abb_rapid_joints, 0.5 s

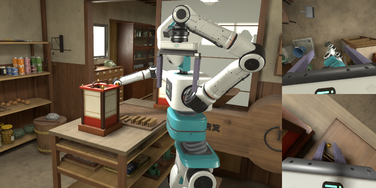R joints 106 70 -122 85 92 -56 15, 534 -485 32, 31 0 -95, -1 -100 0, 32. L joints 37 143 -1 104 -33 115 -112, 179 399 431, 0 0 -100, 87 -50 0, 128. Torso joints 395. Base. Camera 350 1308 604, -4 -97 -22, -100 4 3
T_ROB_R: MoveAbsJ [105.8,70.2,-122.2,85.2,92.3,-56.1,15.1], vmax, fine, tool0;
T_ROB_R: g_MoveTo 32.0;
T_ROB_L: MoveAbsJ [37.5,142.9,-1.1,104.3,-32.6,115.0,-111.5], vmax, fine, tool0;
T_ROB_L: g_MoveTo 128.0;
Set_torso [394.5];
Set_base [0.0,0.0,0.0];

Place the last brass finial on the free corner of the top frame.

T_ROB_R: MoveAbsJ [104.9,70.0,-122.3,84.9,92.2,-55.0,15.2], vmax, fine, tool0;
T_ROB_R: g_MoveTo 0.0;
